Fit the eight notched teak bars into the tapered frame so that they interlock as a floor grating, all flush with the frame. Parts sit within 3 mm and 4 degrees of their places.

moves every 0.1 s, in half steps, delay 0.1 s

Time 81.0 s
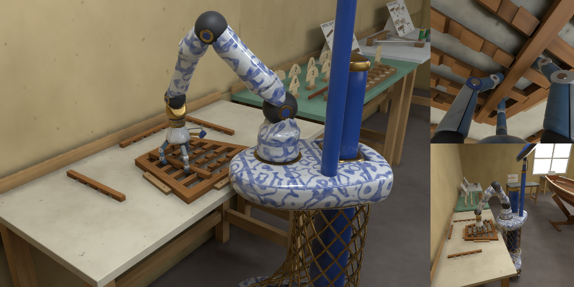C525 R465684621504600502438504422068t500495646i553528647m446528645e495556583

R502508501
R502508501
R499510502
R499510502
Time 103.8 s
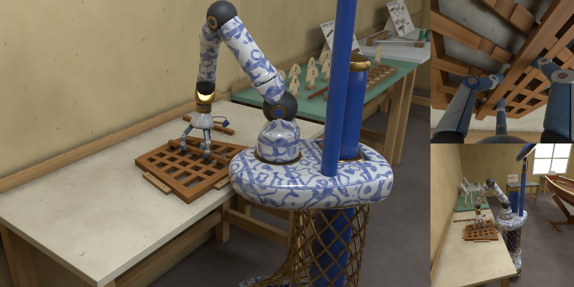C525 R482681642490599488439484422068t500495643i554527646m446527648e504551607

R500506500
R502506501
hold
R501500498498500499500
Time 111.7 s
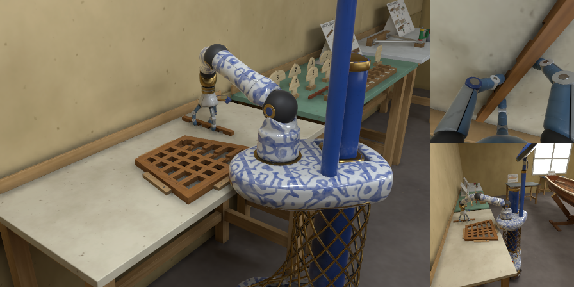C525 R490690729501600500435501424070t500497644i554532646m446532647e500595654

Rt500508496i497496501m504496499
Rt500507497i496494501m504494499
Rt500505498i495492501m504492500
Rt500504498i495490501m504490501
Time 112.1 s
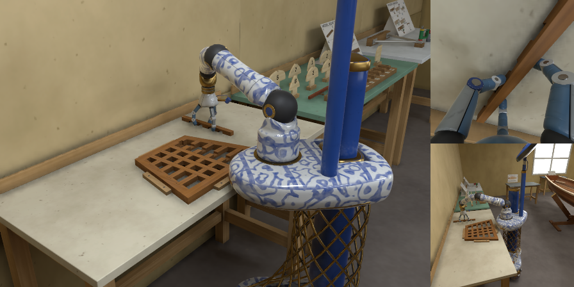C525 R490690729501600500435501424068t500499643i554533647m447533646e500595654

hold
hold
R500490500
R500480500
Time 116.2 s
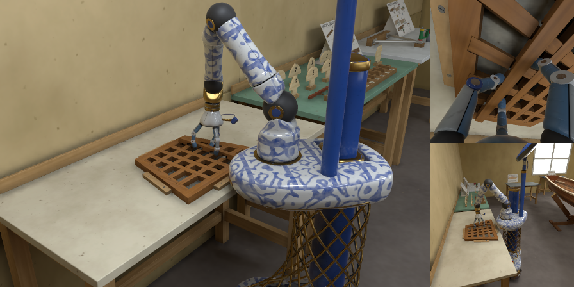C525 R492684654494599491438489422067t500496645i553530647m447529646e503554614

R501500498510500492500
R501500498510500492500
R501502498509500494500
R500506500
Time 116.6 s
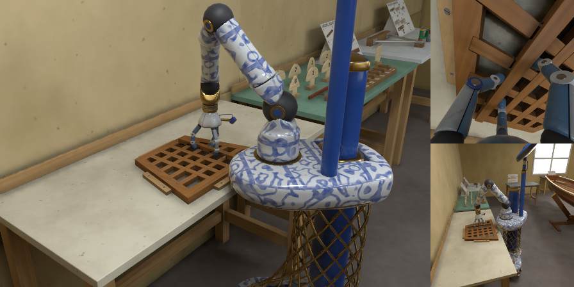C525 R492684653499600498438498421067t500496645i553530647m447530646e501554610

R500508500
R502508501
R502508501
R500510500
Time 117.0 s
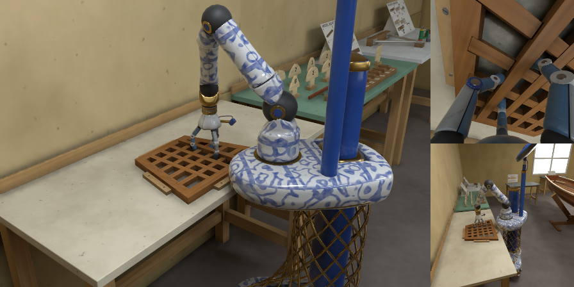C525 R492685653500600499438499422067t500496645i553530647m447530646e500555609

R500510500
R500510500
R500506500
R500502500
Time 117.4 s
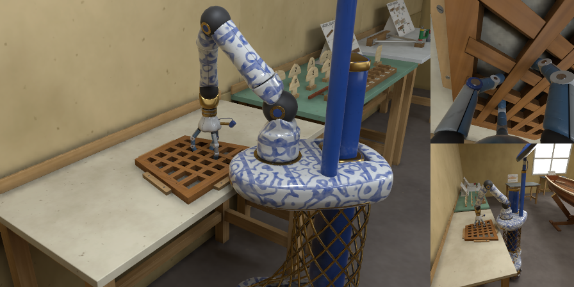C525 R492688653500600499438499422067t500496645i553530647m447530646e499556611

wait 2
Rt500484502i508505500m492505500
Rt500485500i511506499m489506499
Rt500487499i512507499m488507499
Rt500494501i505503499m495503499
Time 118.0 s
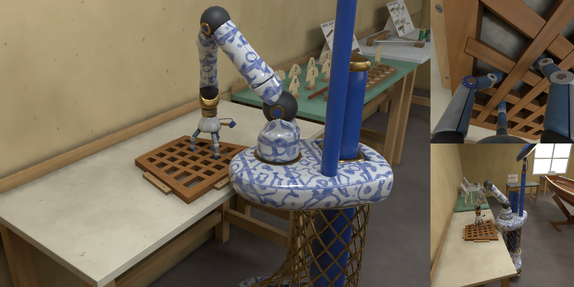C525 R492688653500600499438499422082t500486646i558533647m442533647e499556611

R500500500t500500502i498499500m502499500
Rt500502502i495498500m505498501
Rt500503501m505498501
Ri497499500
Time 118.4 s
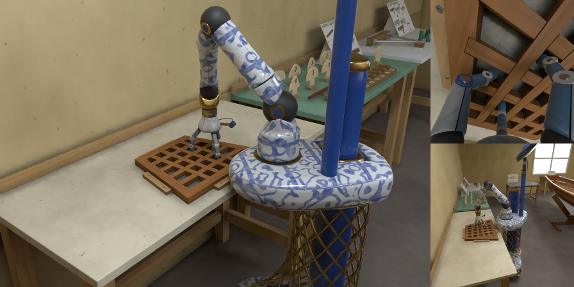C525 R492688653500600499438499422089t500482647i561535647m439534646e499556611

Rt500501500
hold
hold
R500490500
R500480500
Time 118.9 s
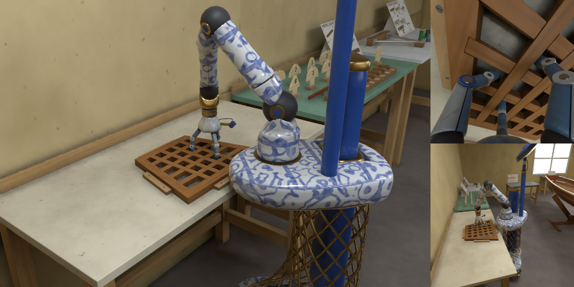C525 R492688653500600499438499422084t500484647i558534647m441534647e499556611

R501468498
R500458500e515482469
R500442500
R498430499
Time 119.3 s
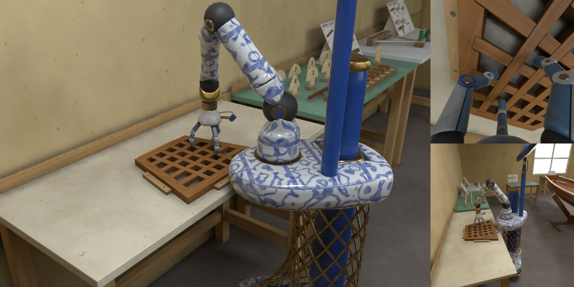C525 R492679653500600499438499421084t500484647i558534647m442533647e502553606

R500428500
R500432500
R500446500
R500464500
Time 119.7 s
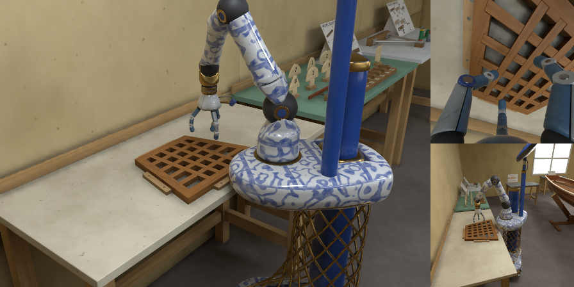C525 R492664653500600500438499422084t500484647i558534647m442533647e512545599

R499482502
hold
R500500500
hold
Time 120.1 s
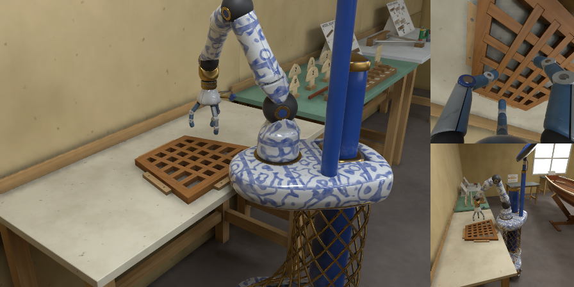C525 R492661653500600499438500422084t500484647i558534647m442533647e515544597

hold
hold
hold
hold
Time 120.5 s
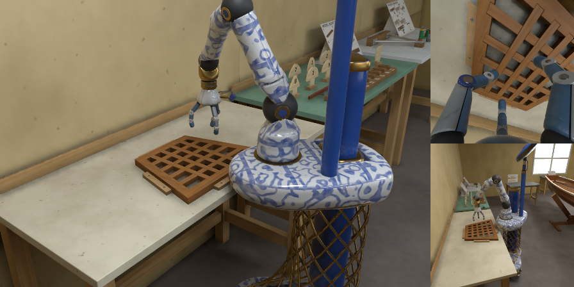C525 R492661653500600499438500422084t500484647i558534647m442533647e515544597

hold
hold
hold
hold
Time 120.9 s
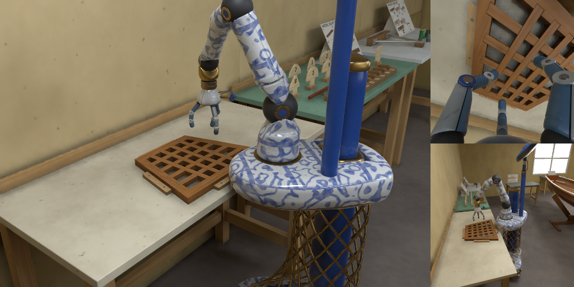C525 R492661653500600499438500422084t500484647i558534647m442533647e515544597

done
